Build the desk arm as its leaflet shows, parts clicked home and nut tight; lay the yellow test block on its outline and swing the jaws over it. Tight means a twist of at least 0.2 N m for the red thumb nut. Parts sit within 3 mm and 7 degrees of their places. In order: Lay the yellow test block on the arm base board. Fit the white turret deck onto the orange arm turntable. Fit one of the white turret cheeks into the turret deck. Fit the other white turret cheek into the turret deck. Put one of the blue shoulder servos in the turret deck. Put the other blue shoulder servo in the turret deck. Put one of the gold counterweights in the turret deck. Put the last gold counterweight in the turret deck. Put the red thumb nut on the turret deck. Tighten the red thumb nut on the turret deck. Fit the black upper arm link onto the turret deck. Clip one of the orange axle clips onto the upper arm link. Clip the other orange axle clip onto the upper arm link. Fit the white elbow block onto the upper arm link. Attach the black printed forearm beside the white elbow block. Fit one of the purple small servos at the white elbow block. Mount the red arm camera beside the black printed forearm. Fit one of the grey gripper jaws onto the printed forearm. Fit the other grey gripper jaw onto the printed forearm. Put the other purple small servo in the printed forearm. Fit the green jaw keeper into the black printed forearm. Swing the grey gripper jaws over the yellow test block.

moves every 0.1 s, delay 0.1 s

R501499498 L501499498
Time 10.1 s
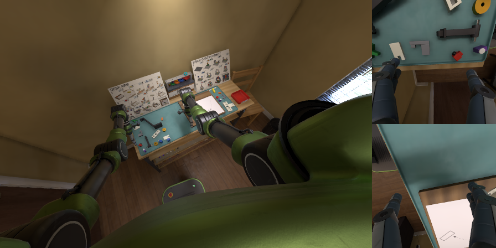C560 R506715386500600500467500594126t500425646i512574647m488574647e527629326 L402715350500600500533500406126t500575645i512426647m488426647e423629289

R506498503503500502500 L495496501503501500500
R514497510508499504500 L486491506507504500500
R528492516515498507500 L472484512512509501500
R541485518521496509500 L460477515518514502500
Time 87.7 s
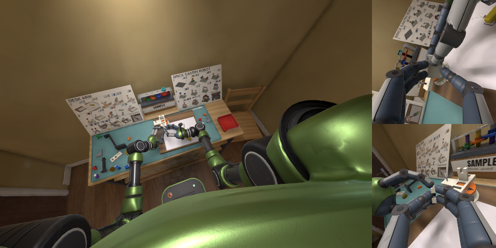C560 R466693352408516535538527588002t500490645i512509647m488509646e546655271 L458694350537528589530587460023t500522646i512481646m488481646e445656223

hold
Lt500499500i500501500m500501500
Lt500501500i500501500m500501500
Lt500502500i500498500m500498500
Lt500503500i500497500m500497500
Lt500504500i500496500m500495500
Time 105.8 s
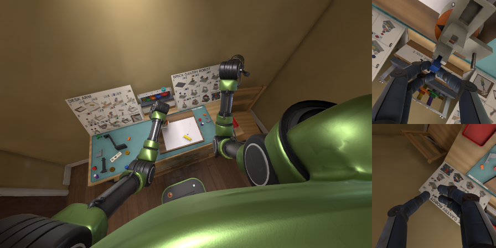C560 R566621406519581555446555436015t500484645i512515646m488515647e548647304 L451692384498578563422538451003t500511645i512486647m488497643e452644272

Lt500495499m500498501
Lt500496499i500511496m500497501
hold
R499498498 Li500509497m500498501
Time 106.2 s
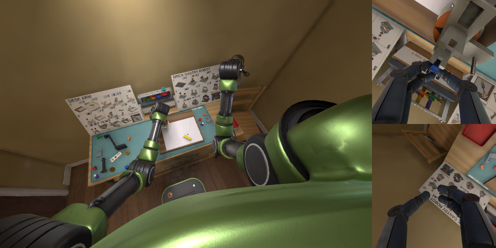C560 R566621406519581555446555436015t500484645i512515646m488515647e548647304 L451693384499577563422538451005t500513646i512487646m488494644e451644272

Lt500496498m500498501
L498499498i500508497
hold
hold
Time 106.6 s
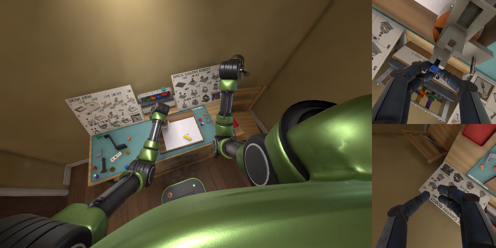C560 R566621407519581555446555436015t500484645i512515646m488515647e548647304 L451693384499577563422538451006t500513646i512486647m488493645e452644272

Lt500494498i500510497m500501500
Lt500493497i500511496m500502499
hold
hold
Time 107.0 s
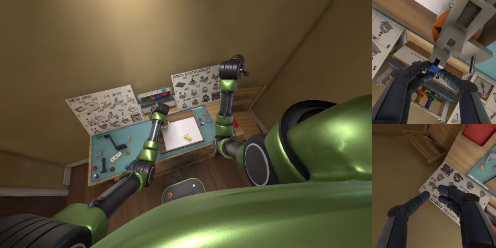C560 R566621407519581555446555436015t500484645i512515646m488515647e548647304 L451693384499577563422538451005t500513645i512487647m488494645e451644272

L500500499499499501500
L501500500498496503500
L502501500497494505500
L502501501496492506500
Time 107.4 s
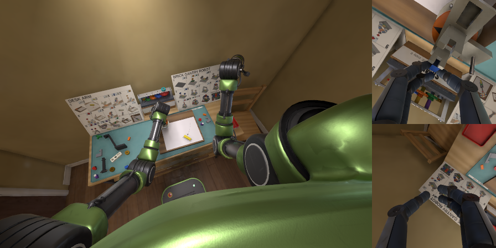C560 R566621407519581555446555436015t500484645i512515646m488515647e548647304 L451693384495578562422536448004t500512645i512487647m488495644e452643273

L502501500496493505500
L501500500
L500501499
L499503498
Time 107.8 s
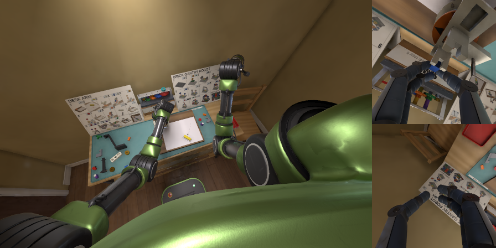C560 R566621406519581555446555436015t500484645i512515646m488515647e547647304 L451694384488580559424531443004t500512645i512487647m488495644e454641276

L499504498
L499505498
L499506499
L499507499t500493498i500512496m500501500
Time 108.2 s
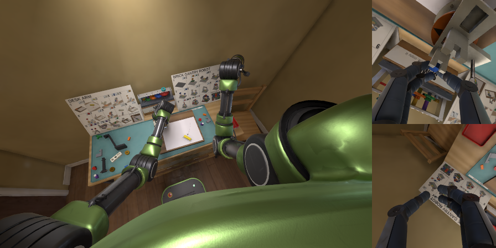C560 R566621407519581555446555436015t500484645i512515646m488515647e548647304 L451695385488580559424531443004t500512645i512486647m488495644e454641277

L500499499t500492498i500513495
L500497498m500502499
Li500514494
Lt500492497
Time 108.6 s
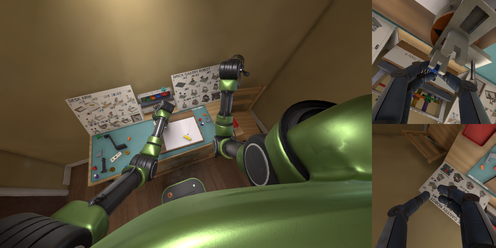C560 R566621407519581555446555436015t500484645i512515646m488515647e548647304 L451695384488580558424530442003t500512646i512486647m488496644e454641277

hold
hold
Lt500495498i500511496m500498501
L499498499t500496499i500509497m500497502
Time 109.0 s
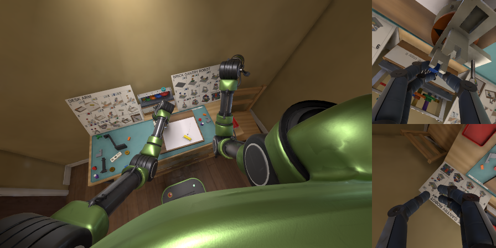C560 R566621406519581555446555436015t500484645i512515646m488515647e548647304 L451695384488580559424530443003t500512646i512486647m488496643e454641277

L499497499t500497499i500508497m500496502
L499497498503499502500t500498499i500507498
L499498498506498503500i500506498m500497501
L500499497508498505500t500498499i500505499m500497501
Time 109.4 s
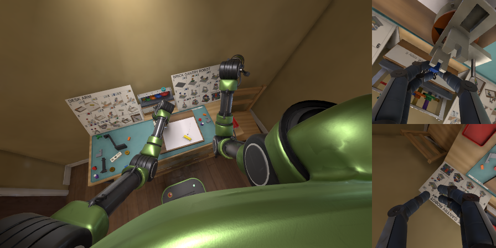C560 R566621406519581555446555436015t500484645i512515646m488515647e548647304 L451694384486579560424531443006t500513646i512486647m488492645e454642276

L500499497510497505500
L501499497510497505500t500496499i500506498m500499500
L500499497510497505500t500496498
L500500498
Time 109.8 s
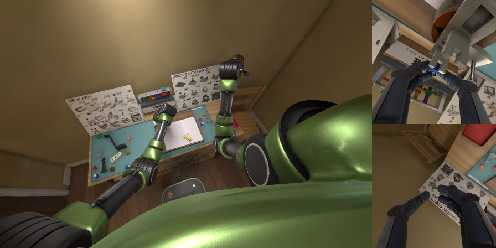C560 R566621407519581555446555436015t500484645i512515646m488515647e548647304 L451694384481572566424532443007t500513646i512486647m488491646e455643273

L499502498504499502500
L499503498t500495498i500508497m500502499
L499504499t500492497i500510496m500504498
L500505499t500491497
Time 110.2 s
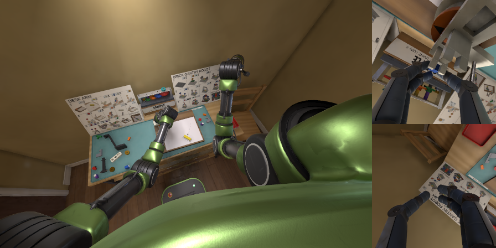C560 R566621407519581555446555436015t500484645i512515646m488515647e548647304 L451695384478569569424533444006t500513645i512487647m488492645e455644271

L500505499i500511496m500503499
L499499499i500512495
L499498498t500494498i500511496
hold
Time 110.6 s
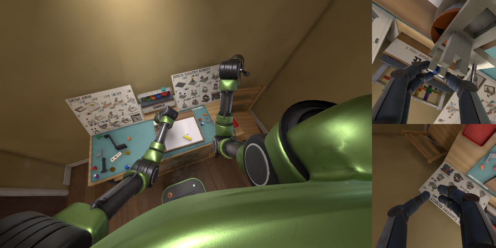C560 R566621407519581555446555436015t500484645i512515646m488515647e547647304 L451695384478568570424533444004t500511645i512486647m488493645e455644272

hold
Li500512495
hold
Lt500495498i500511496m500499500
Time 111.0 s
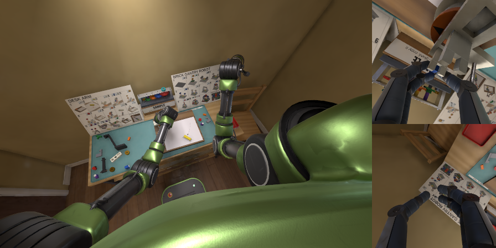C560 R566621407519581555446555436015t500484645i512515646m488515647e548647304 L451695384478569569424533444004t500511645i512486647m488495644e455644271

Lt500496499i500509497
L500497499t500497499m500498501
L499496499501501501500
L499496499501503503500t500497499
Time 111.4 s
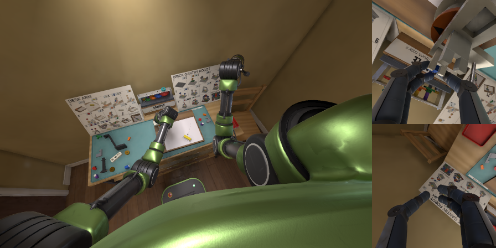C560 R566621407519581555446555436015t500484645i512515646m488515647e547647304 L451695384478569569424533444005t500512646i512486647m488493645e455644271

L499498499501505504500i500508497m500499501
L499499499501506505500i500507497
L499499500500505504500t500497499m500498500
L499500499i500506498
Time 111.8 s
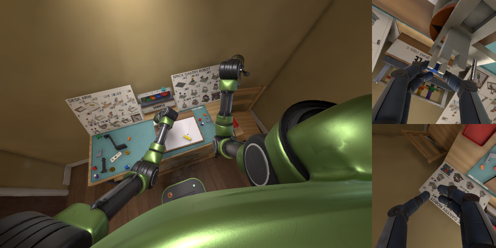C560 R566621407519581555446555436015t500484645i512515646m488515647e548647304 L451694384479567571420530448006t500513646i512486647m488492646e455645270

L499502499m500499500
L499504499t500496498i500507497
L499505499t500494498i500509497m500502500
L500505499
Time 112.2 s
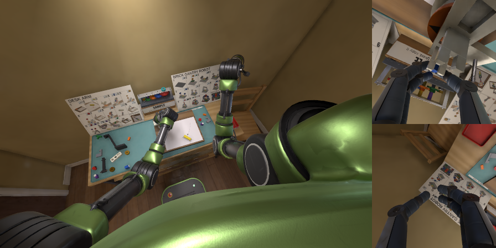C560 R566621407519581555446555436015t500484645i512515646m488515647e547647304 L451695385479567571419529449006t500512645i512486647m488491645e455645270

L500506498t500493498i500510496m500503499
L499499499t500495498i500510496
hold
hold
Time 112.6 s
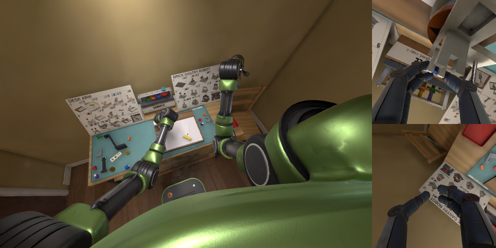C560 R566621407519581555446555436015t500484645i512515646m488515647e547647305 L451696385479567571419529449005t500511645i512485647m488492645e455645271

hold
hold
hold
L500498498
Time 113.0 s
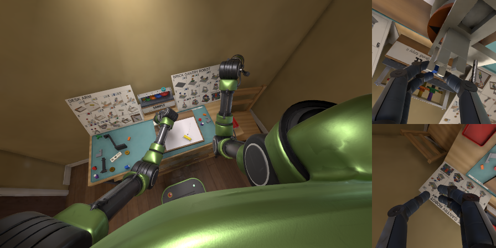C560 R566621407519581555446555436015t500484645i512515646m488515647e547647304 L451695385479567571419529449005t500512645i512486647m488493645e455645270

L500497498
L500496498501501501500
L500496498501503504500
L500498497502505506500
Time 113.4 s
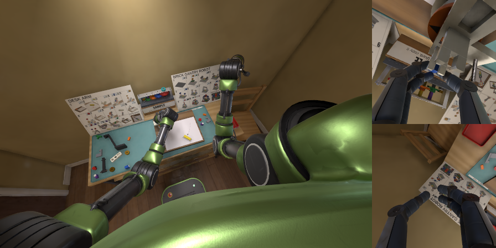C560 R566621407519581555446555436015t500484645i512515646m488515647e548647304 L451695384479567572418528450005t500512645i512486647m488493645e455645269

hold
L500501497
L500502498
L500504499
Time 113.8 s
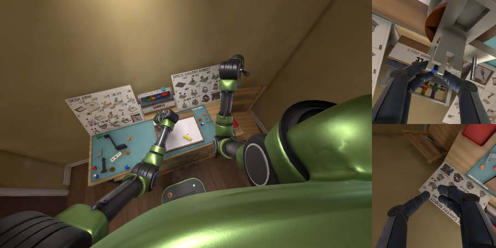C560 R566621407519581555446555436015t500484645i512515646m488515647e547647304 L451695384479565573415525454005t500512645i512486647m488493645e455646268

L499505499
L499506499
L499507498
L499498498
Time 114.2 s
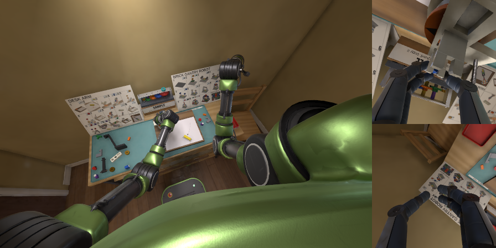C560 R566621407519581555446555436015t500484645i512515646m488515647e547647304 L451696385479564574415525454005t500511645i512486647m488493645e455646268

hold
hold
Li500512495
hold
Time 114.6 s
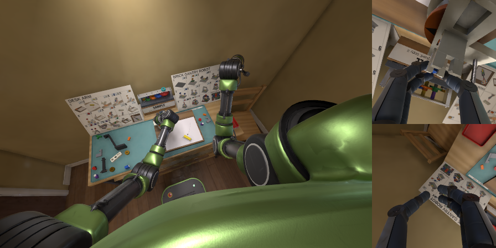C560 R566621407519581555446555436015t500484645i512515646m488515647e547647304 L451696384479565573415525454005t500512645i512485647m488493645e455646268

hold
Lt500494498i500513495m500502499
L499497498t500493498
L498497498499500499500
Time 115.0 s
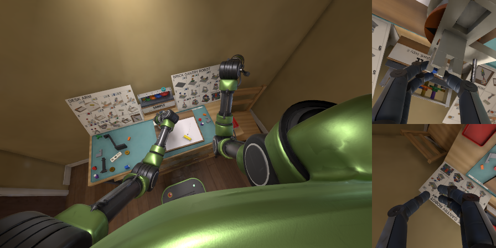C560 R566621407519581555446555436015t500484645i512515646m488515647e547647304 L451695384479565573415525454005t500512645i512486647m488493645e455646268

L497497498497501497500
L496498499497501497500t500493497i500511496
L497499499497501497500t500494498i500510497m500501500
L498500499t500495498
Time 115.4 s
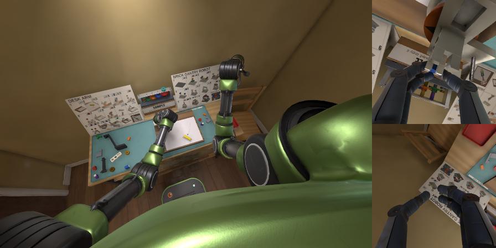C560 R566621407519581555446555436015t500484645i512515646m488515647e548647304 L451695384481567572415526454005t500512645i512486647m488493645e455646269

L499502499i500510497
L499504499t500496499i500509497m500500499
L499505498i500508497m500499500
L499507498t500497499i500507497
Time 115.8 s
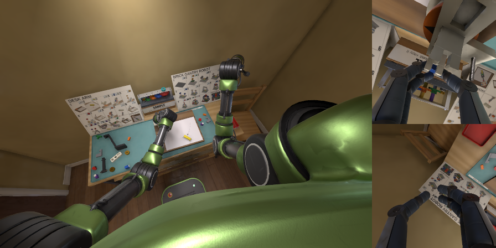C560 R566621407519581555446555436015t500484645i512515646m488515647e547647304 L451695384482568571415526454005t500512646i512486647m488493645e455646269

L499499498
hold
hold
hold
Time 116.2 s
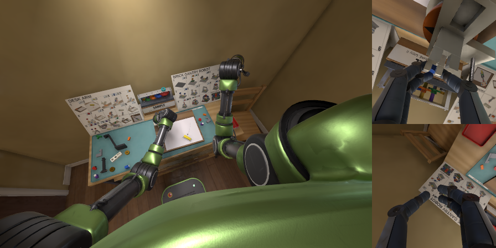C560 R566621407519581555446555436015t500484645i512515646m488515647e547647304 L450696384482568571415526454006t500512646i512486647m488492645e454645269

hold
hold
Lt500494497i500510496m500502499
L499497499
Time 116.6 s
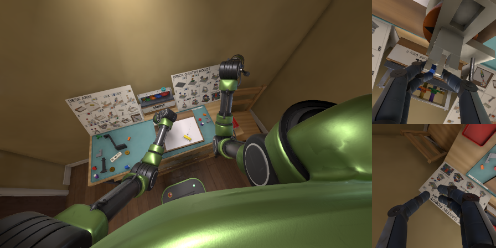C560 R566620407519581555446555436015t500484645i512515646m488515647e548647304 L450695384482568571415526454006t500513646i512486647m488492645e454646269

L499497499501500499500t500493497i500511496
L499497499503501497500t500491497i500512496m500503499
L500498499504503495500t500489496i500514495m500505498
L500499499505504494500
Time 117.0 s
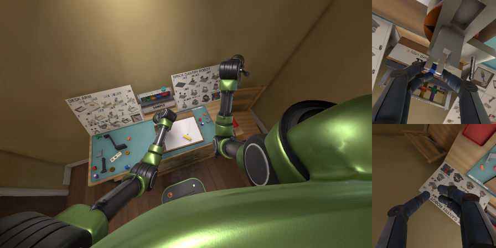C560 R566621407519581555446555436015t500484645i512515646m488515647e547647304 L450695384483567572416528454005t500512645i512486647m488493645e454646268

L500499499505504493500t500490496
L499500499505504492500t500493497i500511496m500502499
L499499499505503493500t500495498i500509497m500501500
L500500499m500499500
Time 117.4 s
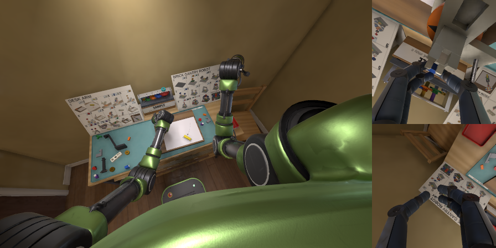C560 R566621407519581555446555436015t500484645i512515646m488515647e548647304 L451695385492564576416537460005t500512645i512486647m488493645e452648264

L500501499
L500503499
L499505499t500494498i500511496m500501500
L499499499t500492497i500512495m500503499
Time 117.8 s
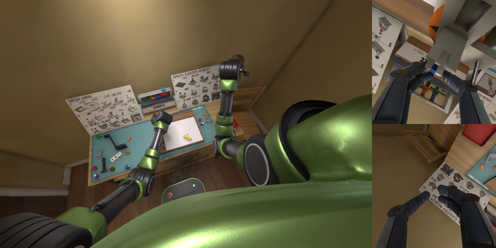C560 R566621407519581555446555436015t500484645i512515646m488515647e548647304 L451695385494563577417539461005t500512645i512486647m488493645e452648264

Lt500491497i500513495m500504499
hold
Lm500503499
hold
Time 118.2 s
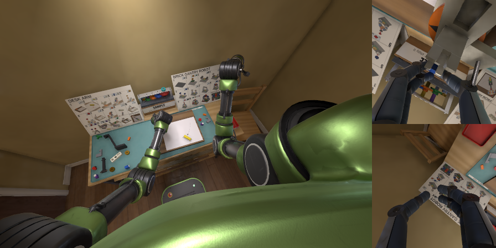C560 R566621407519581555446555436015t500484645i512515646m488515647e548647304 L451695385494563577417540461005t500512645i512486647m488493645e452648264

L500499498
Lt500493497i500511496m500502499
L500498498t500494498i500510497m500500499
L499497498t500495498i500509497
L500497498499498500500t500496498m500499500
L500497499497495501500t500496499i500508497
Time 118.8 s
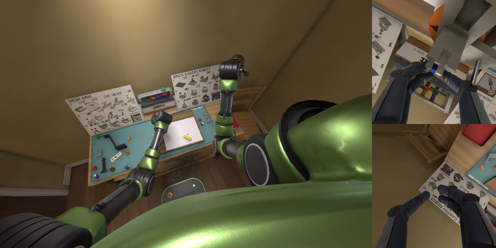C560 R566621407519581555446555436015t500484645i512515646m488515647e548647304 L451695385494563577417540461005t500512645i512486647m488493645e452648263

L501497499495492501500t500496499i500509497
L501498499495490501500t500495498
L501500499495492501500
L501501499t500495498
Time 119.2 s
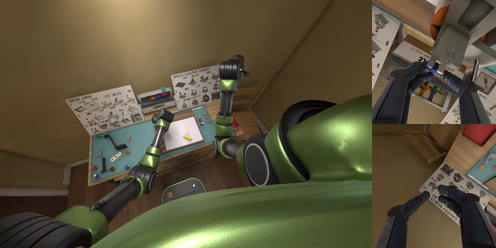C560 R566621407519581555446555436015t500484645i512515646m488515647e548647304 L451694384487567574420537453006t500513646i512487647m488492645e453646268

L500503498
L499504498
L499505498t500494498i500509496m500501500
L499506499i500510496
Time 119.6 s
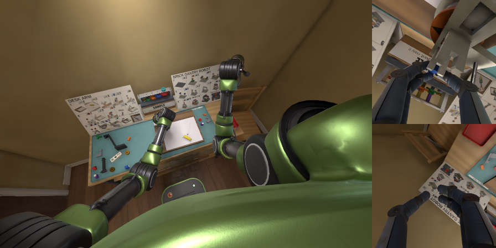C560 R566621407519581555446555436015t500484645i512515646m488515647e547647304 L451695384485568572421535450006t500513646i512486647m488492645e454646269

L499499499t500493497m500502499
hold
Li500511496
hold
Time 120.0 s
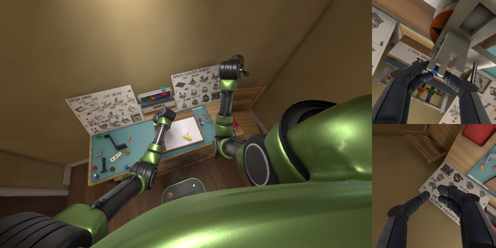C560 R566621407519581555446555436015t500484645i512515646m488515647e547647304 L451695385485568571421535450005t500512645i512487647m488493645e454645269

hold
hold
Lt500495498i500509496m500500501
L500499499499499501500
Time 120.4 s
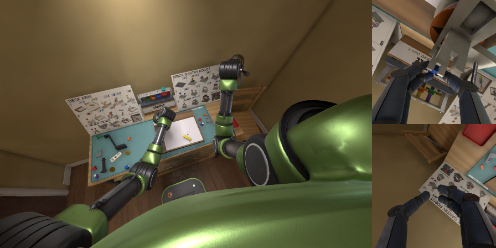C560 R566621407519581555446555436015t500484645i512515646m488515647e547647304 L451695384485568572421535450005t500512645i512487647m488493645e454646269

L501498499497499501500m500501500
L501497500495498502500
L501497500495498502500
L500499500
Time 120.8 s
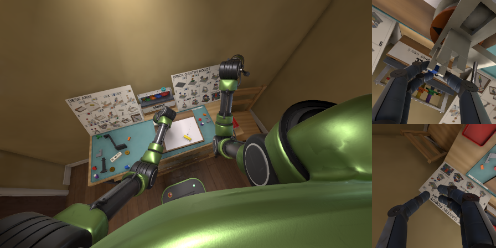C560 R566621407519581555446555436015t500484645i512515646m488515647e548647304 L451695385484570570421533448006t500513645i512487646m488493645e454645270

L500502500
L499504499t500494498i500510497
L499504499m500501499
L499503499t500493498
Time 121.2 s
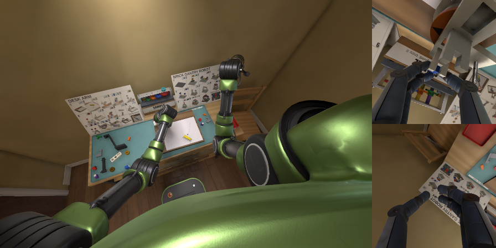C560 R566621407519581555446555436015t500484645i512515646m488515647e547647304 L451696385482572567421530446005t500513645i512487646m488493645e455643273

L499503499
hold
hold
hold
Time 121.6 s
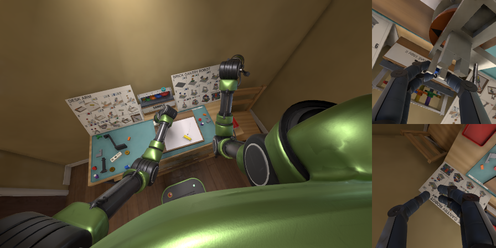C560 R566621407519581555446555436015t500484645i512515646m488515647e547647304 L451697385481572567421530446005t500513646i512487647m488493645e455643273

Lt500497499i500505498m500501500
Lt500499500i500501500m500501500
Lt500501500i500499500m500499500
Lt500503500i500498500m500497500
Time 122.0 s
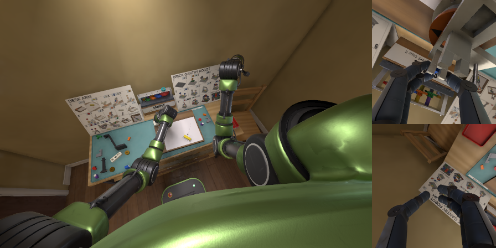C560 R566621407519581555446555436015t500484645i512515646m488515647e547647304 L451697385481572567421530446007t500513646i512485647m488493645e455643273

Lt500504500i500496500m500495500
Lt500507499i500494499m500492500
Lt500508499m500492501
Lt500508500i500499500
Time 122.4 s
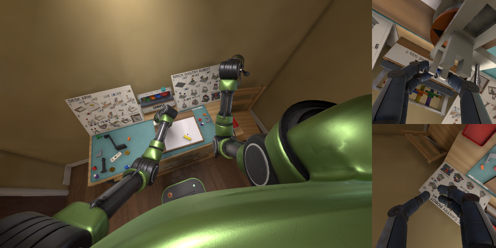C560 R566621406519581555446555436015t500484645i512515646m488515647e547647304 L452697385481572567421530446016t500517645i512480647m488486645e455643273

L498501496t500507500m500496501
hold
Lt500505501i500501500
hold
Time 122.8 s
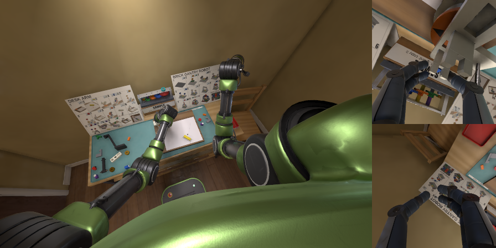C560 R566621406519581555446555436015t500484645i512515646m488515647e547647304 L452696385481572567421530446022t500520645i512481647m488482646e455643273

L498501496
L498498494
L499495492
L499493490t500502500
L500493491
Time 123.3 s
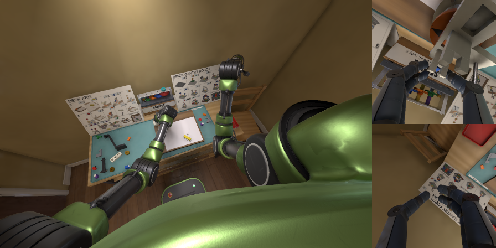C560 R566621406519581555446555436015t500484645i512515646m488515647e547647304 L452696384481572567421530446024t500523646i512481647m488482646e455643273

L500494494t500500501
Lt500499500
Lt500498500
Lt500497500
